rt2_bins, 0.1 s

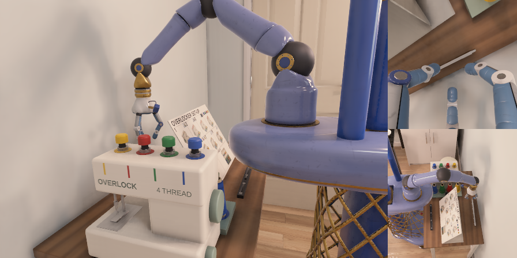R 563 -22 190, 1 1 -100, 88 48 1, 46, tips 0 -31 147, 27 16 147, -27 15 146. Base. Camera 95 744 414, 33 -92 -23, -94 -33 -4

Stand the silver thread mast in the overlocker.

0 135 120 113 129 128 111 172 128 128 128 128 128 128 128 128 128 128 128 128
